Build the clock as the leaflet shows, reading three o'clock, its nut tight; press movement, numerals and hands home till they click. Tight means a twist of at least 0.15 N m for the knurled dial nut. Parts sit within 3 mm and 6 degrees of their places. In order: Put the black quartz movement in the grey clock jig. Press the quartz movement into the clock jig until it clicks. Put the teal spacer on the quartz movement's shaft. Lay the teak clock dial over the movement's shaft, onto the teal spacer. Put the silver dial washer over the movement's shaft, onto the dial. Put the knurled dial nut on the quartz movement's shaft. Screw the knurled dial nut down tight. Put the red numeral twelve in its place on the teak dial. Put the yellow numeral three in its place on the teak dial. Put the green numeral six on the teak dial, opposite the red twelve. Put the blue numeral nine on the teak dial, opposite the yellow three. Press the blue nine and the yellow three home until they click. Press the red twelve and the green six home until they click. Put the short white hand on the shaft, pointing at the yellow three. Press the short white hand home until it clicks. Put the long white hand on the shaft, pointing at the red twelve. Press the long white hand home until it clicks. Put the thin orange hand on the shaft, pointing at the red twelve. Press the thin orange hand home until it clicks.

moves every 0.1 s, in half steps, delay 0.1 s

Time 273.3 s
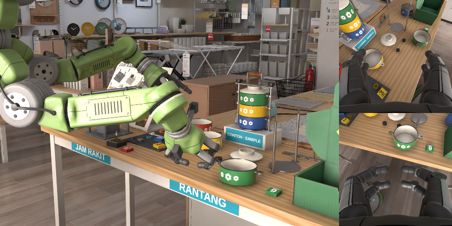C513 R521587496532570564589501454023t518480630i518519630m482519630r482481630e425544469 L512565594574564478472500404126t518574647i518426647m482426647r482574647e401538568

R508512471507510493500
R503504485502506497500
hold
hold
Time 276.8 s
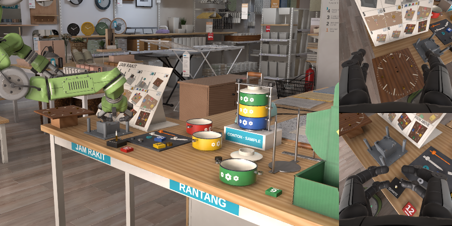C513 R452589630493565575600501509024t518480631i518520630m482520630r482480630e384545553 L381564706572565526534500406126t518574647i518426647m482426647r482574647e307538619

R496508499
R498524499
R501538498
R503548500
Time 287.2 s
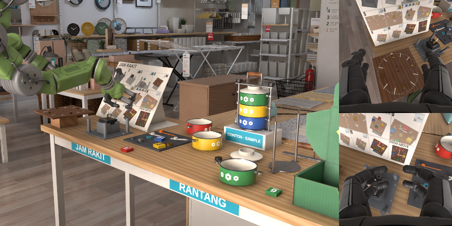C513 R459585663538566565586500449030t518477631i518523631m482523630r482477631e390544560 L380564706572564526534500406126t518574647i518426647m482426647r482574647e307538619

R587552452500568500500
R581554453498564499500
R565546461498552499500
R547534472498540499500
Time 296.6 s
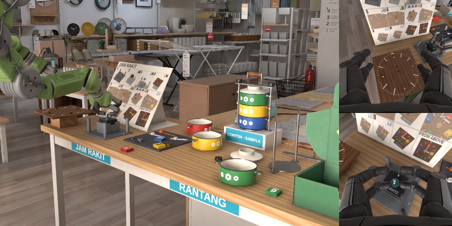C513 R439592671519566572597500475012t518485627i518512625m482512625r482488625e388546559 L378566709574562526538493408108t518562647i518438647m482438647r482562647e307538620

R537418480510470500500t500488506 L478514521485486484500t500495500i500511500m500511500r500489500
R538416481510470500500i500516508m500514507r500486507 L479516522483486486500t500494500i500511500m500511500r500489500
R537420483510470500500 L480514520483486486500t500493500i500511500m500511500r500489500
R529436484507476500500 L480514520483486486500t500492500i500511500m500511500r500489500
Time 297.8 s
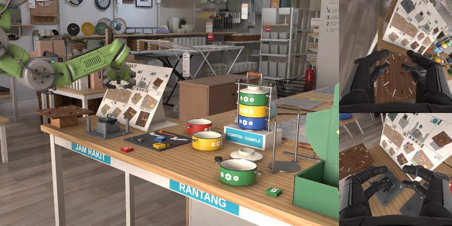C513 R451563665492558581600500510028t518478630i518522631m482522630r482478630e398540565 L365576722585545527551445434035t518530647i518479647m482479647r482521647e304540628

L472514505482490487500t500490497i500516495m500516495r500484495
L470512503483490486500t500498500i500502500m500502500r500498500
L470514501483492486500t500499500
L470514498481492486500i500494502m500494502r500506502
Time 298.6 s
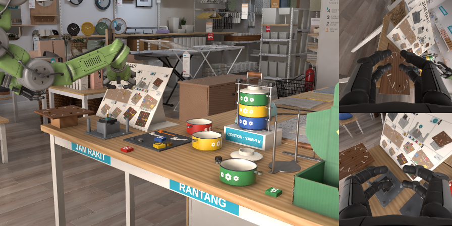C513 R451563665492558581600500510028t518478630i518522631m482522630r482478630e398540565 L352582723590535528544420459018t518517646i518484647m482484647r482516647e301541631

L465512487481494486500
L465512487481494486500
L465514487482494487500
L465514487482494487500
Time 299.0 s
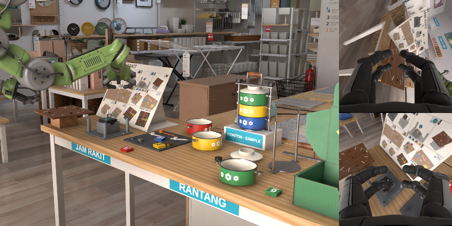C513 R451563665492558581600500510028t518478630i518522631m482522630r482478630e398540565 L344585721592529527536411474018t518517646i518483647m482483647r482517647e298542631

L465512487481496486500
L468512487481496486500
L467512488481496486500
L465514487481496486500
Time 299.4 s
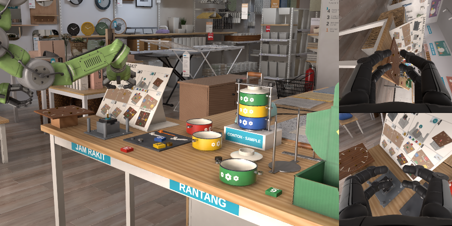C513 R451563665492558581600500510028t518478630i518522631m482522630r482478630e398540565 L337588718593523527527404488018t518517646i518483647m482483647r482517647e296542633

L467512488482498487500
L474510488484498491500
L481506492489498495500
L490504493495500496500
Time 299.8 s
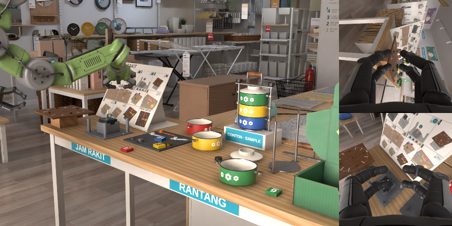C513 R451563666492558581600500510028t518478630i518522631m482522630r482478630e398540565 L330590716595518527518402502018t518517646i518483647m482483647r482517647e293542635

hold
L500498500500500500500
hold
L500498497 B500499500
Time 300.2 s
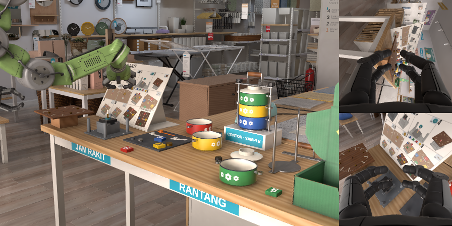C513 R451563665492558581600500510028t518478630i518522631m482522630r482478630e398540565 L329591716595517526516401505018t518517646i518483647m482483647r482517647e292542636

B496491500
B490478500
B483465500
B479456500
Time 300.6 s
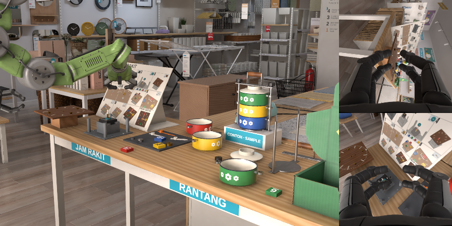C513 R454563662492558581600500510028t518478630i518522631m482522630r482478630e401540561 L331592711595517526516401505018t518517646i518483647m482483647r482517647e294542632

B477451500
B478453500
R498500503500498500500 B481461500
R493500510 B488474500
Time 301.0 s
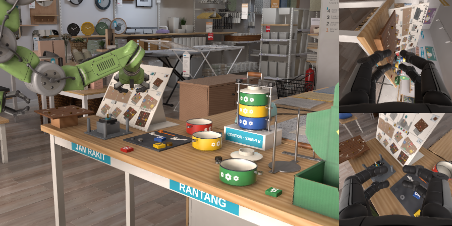C513 R468563639492557582600500510028t518478630i518522631m482522630r482478630e412540542 L345590689595517526517402504018t518517646i518483647m482483647r482517647e306542613

R491500513 B495489500
hold
hold
hold
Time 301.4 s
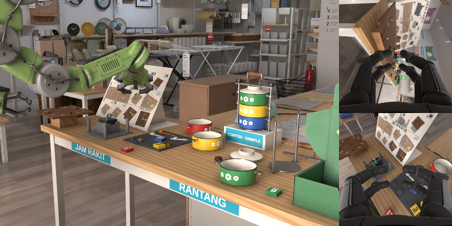C513 R469563637491558581599500511028t518478630i518522631m482522630r482478630e417540536 L347591686595517526516401505018t518517646i518483647m482483647r482517647e310542607

hold
hold
hold
hold
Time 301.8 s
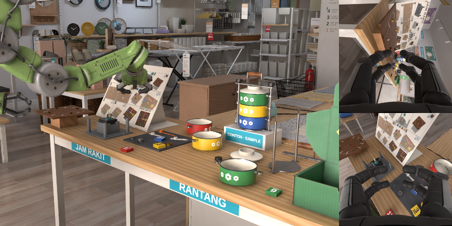C513 R469563636491557581599500510028t518478630i518522631m482522630r482478630e416540536 L347591686595517526517401504018t518517646i518483647m482483647r482517647e310542607

hold
hold
L503510500
L508520499
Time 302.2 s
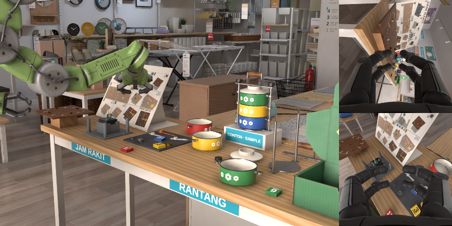C513 R469563637491558581599500510028t518478630i518522631m482522630r482478630e417540536 L347591687595517526516401505018t518517646i518483647m482483647r482517647e310542607

L516534499
L519542501
L526536504
L533520506
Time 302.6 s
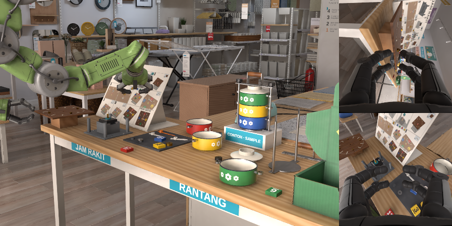C513 R469563636491558581599500510028t518478630i518522631m482522630r482478630e417540536 L350599687595517526516401504018t518517646i518483647m482483647r482517647e310544610

L539508508
L543500509
L545498510500498500500
L542498510
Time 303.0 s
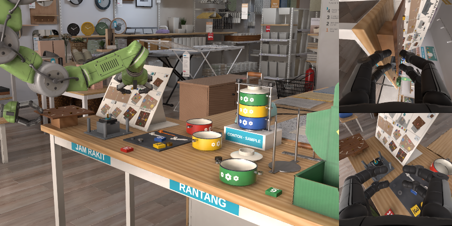C513 R469563637491558581599500510028t518478630i518522631m482522630r482478630e417540536 L359601690595517526516401505018t518517646i518483647m482483647r482517647e312544612

L536498509
L530498507
L519498504
L513498502
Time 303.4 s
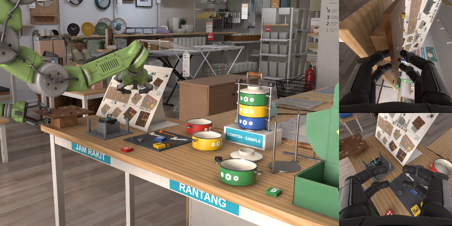C513 R469563637491558581599500510028t518478630i518522631m482522630r482478630e417540536 L367601692595517527516401505018t518517646i518483647m482483647r482517647e315545613

hold
L501498498
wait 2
Lt500495500i500506500m500506500r500494500
hold
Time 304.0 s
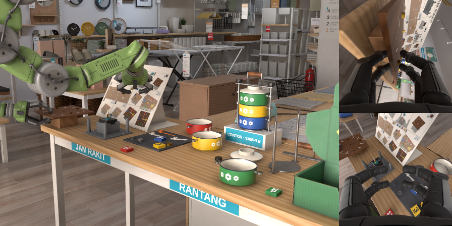C513 R469563636491558581599500510028t518478630i518522631m482522630r482478630e417540536 L368601692595517527516401505017t518517646i518484647m482484647r482516647e316545614

Lt500495500i500506500m500506500r500494500
Lt500495500i500506499m500506499r500494499
Lt500501500i500506500m500506500r500499499
Lt500501500i500505500m500505500
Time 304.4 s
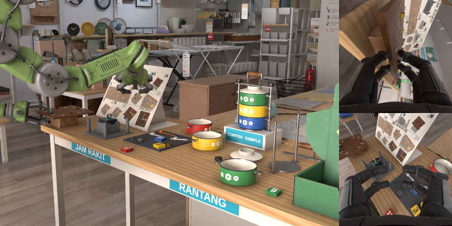C513 R469563636491558581599500510028t518478630i518522631m482522630r482478630e417540536 L368601692595517527516401505005t518511647i518491647m482491647r482511647e316545614

Lt500492497i500509496m500509496r500488495
Lt500475488i500528482m500528482r500467481
Lt500464476i500542464m500542464r500452463
Lt500463472i500546457m500546457r500450457
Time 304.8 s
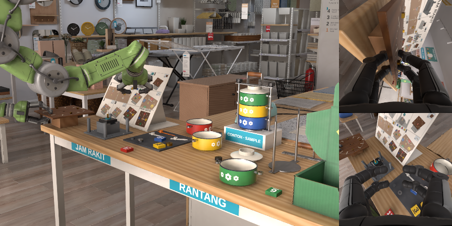C513 R469563637491558581599500510028t518478630i518522631m482522630r482478630e417540536 L368601692595517527516401505000t518510646i518494646m482494646r482510646e316545614

Lt500464473r500452458
Lt500465474r500452459
L500496497501500498500t500465475
L500490497504500495500
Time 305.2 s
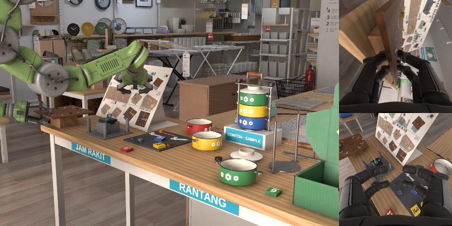C513 R469563636491558581599500510028t518478630i518522631m482522630r482478630e417540536 L368601692595516527516401504000t518508645i518494646m482494646r482508646e316545614

L498480499505500489500
L500472500507500483500
L500466497510500480500
L498464499510500480500
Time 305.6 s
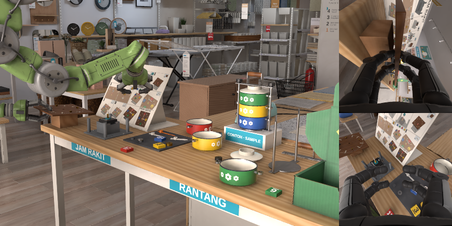C513 R469563637491558581599500510028t518478630i518522631m482522630r482478630e417540536 L368596692596506527506400500000t518509645i518494645m482494645r482509646e316545614

L502464497510500480500i500545459m500545460
L506460495510500483500
L518460486507500487500
L535460476
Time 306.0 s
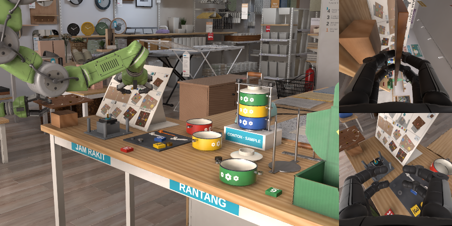C513 R469563637491558581599500510028t518478630i518522631m482522630r482478630e417540536 L369588692596492528494400494000t518509646i518494645m482494645r482509646e316545615

L550468465501496498500
L562480456501494498500
L568490450501492498500
L570492452501492498500
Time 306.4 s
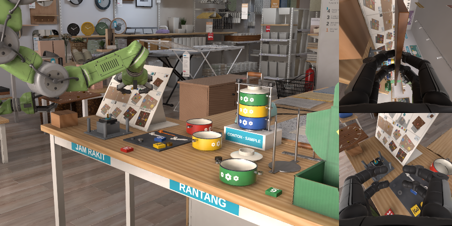C513 R469563636491558581599500510028t518478630i518522631m482522630r482478630e417540536 L381583684595491530493400493000t518509646i518494645m482494645r482509646e320547602

L570496452501494498500
L570498454501496498500
L570500454
L570500452
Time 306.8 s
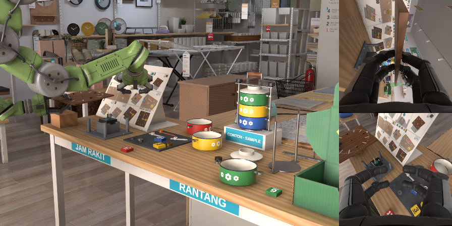C513 R469563636491558581599500510028t518478630i518522631m482522630r482478630e417540536 L396582674593491534493401493000t518509646i518494645m482494645r482509646e323548590

L570502452
L570502452e504500488
L570500454e505500494
L570502454e505502496
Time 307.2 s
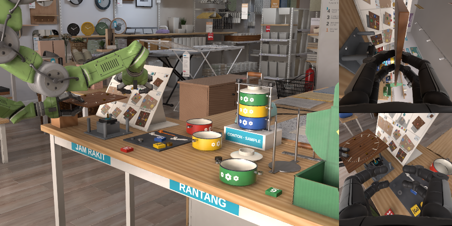C513 R469563636491558581599500510028t518478630i518522631m482522630r482478630e417540536 L412583664593491535493401493000t518509646i518494645m482494645r482509646e323548585

L562504458e508504499
L546502467e507502500
L528500478
hold
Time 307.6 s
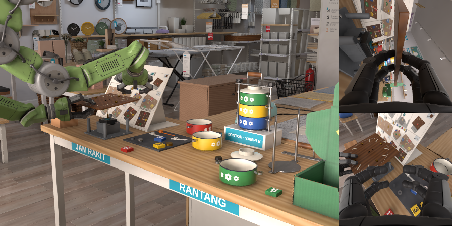C513 R469563636491558581599500510028t518478630i518522631m482522630r482478630e417540536 L424584657593491534493401493000t518509646i518494645m482494645r482509646e324549584

L501498498
L498498499
hold
L500500497500500500500
L501504498498500503500
L501508498495498506500
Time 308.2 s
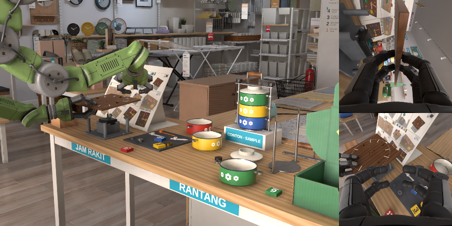C513 R469563636491558581599500510028t518478630i518522631m482522630r482478630e417540536 L425584656593491534493401493000t518509646i518494645m482494645r482509646e325549584

L501512498493496507500
L500518497494498505500
L498522499
L500526500499500502500
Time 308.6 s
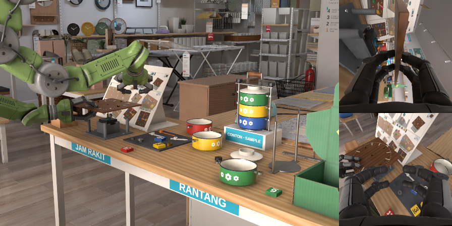C513 R469563636491558581599500510028t518478630i518522631m482522630r482478630e417540536 L426587656593497536498400498000t518509646i518494645m482494645r482509646e325548584

L500528500
L498524499
L498516499
L497512498
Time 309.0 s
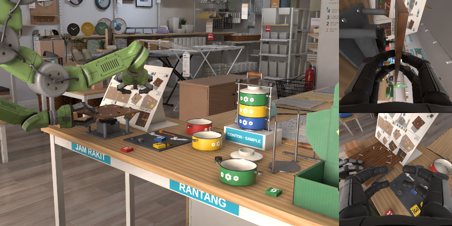C513 R469563636491558581599500510028t518478630i518522631m482522630r482478630e417540536 L426593656593498536499400498000t518509646i518494645m482494645r482509646e326550586

hold
hold
hold
L498500499
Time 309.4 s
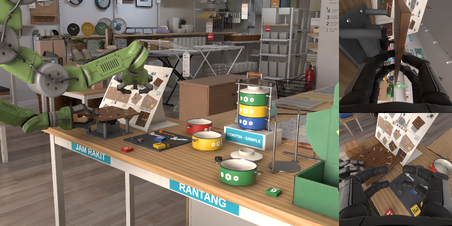C513 R469563636491558581599500510028t518478630i518522631m482522630r482478630e417540536 L426595656593498536499400498000t518509646i518494645m482495645r482509646e327550586

L498502499500498497500
L497508498
L498512499
L498516499
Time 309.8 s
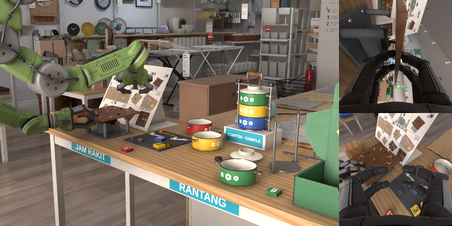C513 R469563636491558581599500510028t518478630i518522631m482522630r482478630e417540536 L426596656593497537497400498000t518509646i518494645m482494645r482509646e327551586

L498516499
L500516497
L501506498
hold
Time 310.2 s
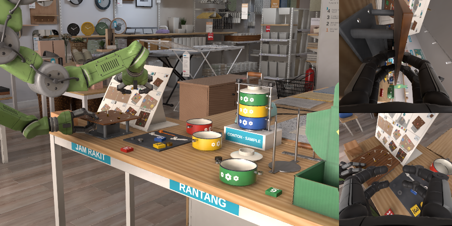C513 R469563637491558581599500510028t518478630i518522631m482522630r482478630e417540536 L426599656593497537497400499000t518509646i518494645m482495645r482509646e328552588

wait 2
L498498499i500545460r500451457
Lt500472483i500537473m500537473r500459471
Lt500490495i500515493m500515493r500484493
Lt500501500i500500501m500500501r500500501
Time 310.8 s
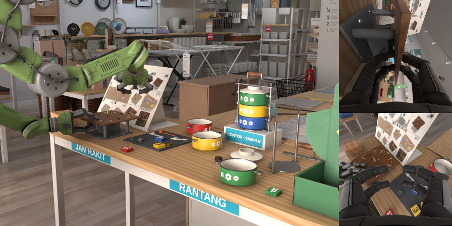C513 R469563636491558581599500510028t518478630i518522631m482522630r482478630e417540536 L426599656593497537497400499000t518509646i518494645m482494645r482509646e328552588

Lt500501500i500499500m500499500r500501500
Lt500501499i500499499m500499499r500501499
Lt500501499i500499499m500499499r500501499
Lt500505500i500493500m500493500r500505499
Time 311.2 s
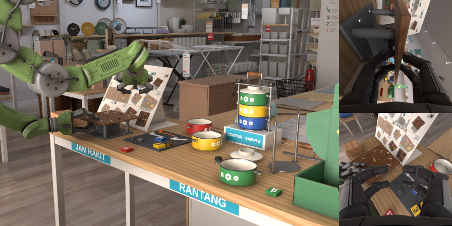C513 R469563636491558581599500510028t518478630i518522631m482522630r482478630e417540536 L426599656593497537498400499004t518512646i518492646m482492646r482512647e328552588

Lt500507500i500490500m500490500r500506499
Lt500505501i500491501m500491501r500505500
Li500495501m500495501
hold
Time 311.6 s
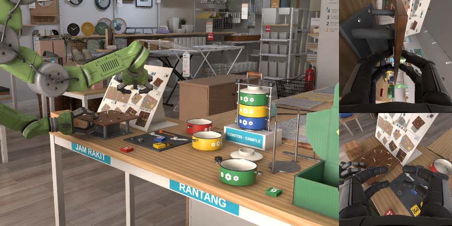C513 R469563636491558581599500510028t518478630i518522631m482522630r482478630e417540536 L426599656593497537498400498019t518518646i518483646m482484646r482517646e328552588

hold
R507514490498510499500 L489500495
R518534478496522499500 L477500491
R528556468494532501500 L462500485501502498500
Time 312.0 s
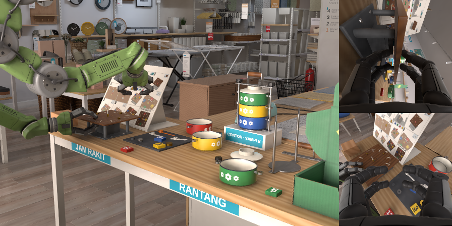C513 R471566635496558581600500505028t518478630i518522631m482522630r482478630e416541536 L424599656593497537498400499021t518518647i518482647m482482647r482518647e328552587

R537570463493542500500 L451500482
R542578459493546500500 L445500485502504494500
R543578457493548500500 L442500488503508492500
R543578457492548501500 L445496495503510492500
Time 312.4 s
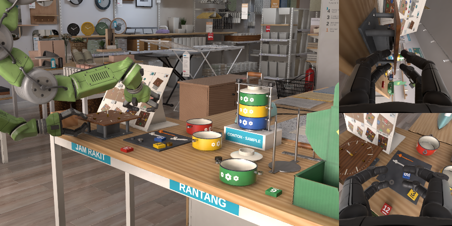C513 R480581627519563576597501475028t518478630i518522631m482522630r482478630e410544531 L414600652594495534495400498021t518518647i518482647m482482647r482518647e323552583

R542576459492546501500 L450490501506510495500
R535562466493538503500 L457480511525510506500
R523542475494528501500 L465468521546512518500e499490512
R511522485 L471460531556516521500e502486521
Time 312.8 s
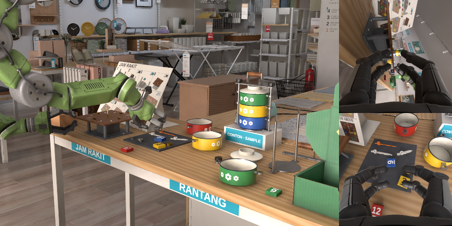C513 R489596619539567563585501448028t518478630i518522631m482522630r482478630e407546528 L404597653596492526496401485021t518518647i518482647m482482647r482518647e322552582

L474456536559518521500e503490530
R498502499500502500500 L476454537560518519500e503492534
R500498500 L476452537560518516500e502490538
L476452537559520513500
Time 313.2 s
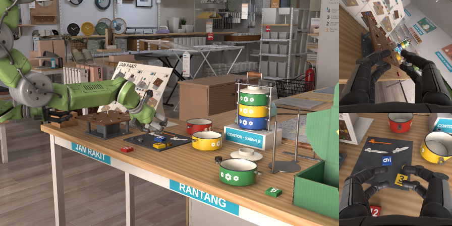C513 R490598618541567561583500444028t518478630i518522631m482522630r482478630e407546528 L398587661599499511506418443021t518518647i518482647m482482647r482518647e322550587

L476454537558520515500
L476456537555512527500
L474458536550504541500
L472456532545500547500
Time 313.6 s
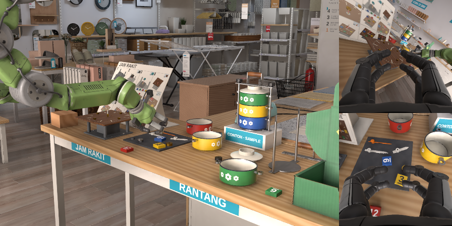C513 R490598618541567561583500444028t518478630i518522631m482522630r482478630e407546528 L393579669599514502509450414021t518518647i518482647m482482647r482518647e322547594

L472456532542502548500
L474460533539506548500
L475462534536508549500
L480468528527508542500
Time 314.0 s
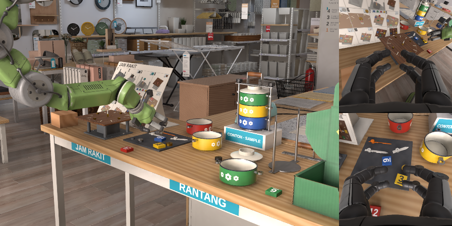C513 R490598618541567561583500444028t518478630i518522631m482522630r482478630e407546528 L386571676588547509518485403021t518518647i518482647m482482647r482518647e322543594

L486476519519508531500
L491488509510504517500
hold
hold
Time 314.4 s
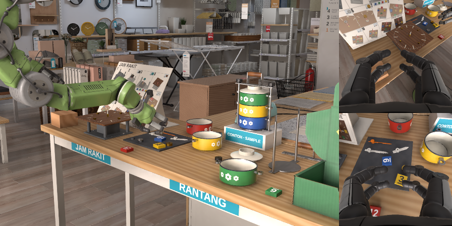C513 R490598618541567561583500444028t518478630i518522631m482522630r482478630e407546528 L383567681578562513516500401021t518518647i518482647m482482647r482518647e323539597

L500498497
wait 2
L501500498
L502500497
hold
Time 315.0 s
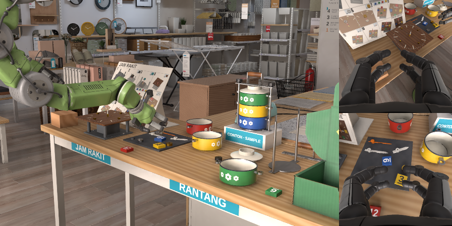C513 R490598618541567561583500444028t518478630i518522631m482522630r482478630e407546528 L384567680578562512516500401021t518518647i518482647m482482647r482518647e323539597

hold
hold
B501504500
B504515502
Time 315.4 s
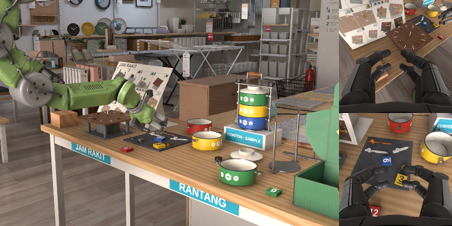C513 R490598618541567561583500444028t518478630i518522631m482522630r482478630e407546528 L384567680578562512516500401021t518518647i518482647m482482647r482518647e323539597

B509529503
B512538504
B512538504
B509529504
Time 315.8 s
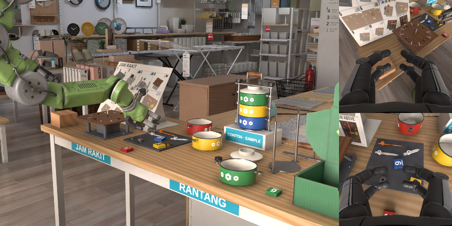C513 R481598629541567562583500445028t518478630i518522631m482522630r482478630e400546537 L374567690578562513517500401021t518518647i518482647m482482647r482518647e316539605

B504515502
hold
hold
hold
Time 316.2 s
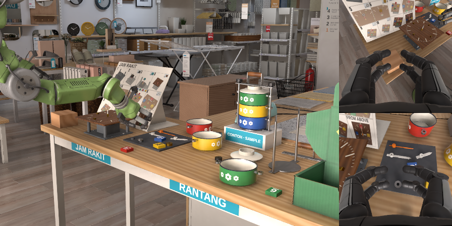C513 R476598635541567561584500445028t518478630i518522631m482522630r482478630e394546544 L368568696578561513517500401021t518518647i518482647m482482647r482518647e309539611

hold
hold
hold
hold
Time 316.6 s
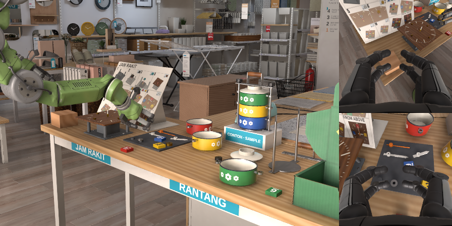C513 R477598634540567562584500445028t518478630i518522631m482522630r482478630e395546544 L370567695577562514517500402021t518518647i518482647m482482647r482518647e310539611

hold
hold
R504510495
R502522497
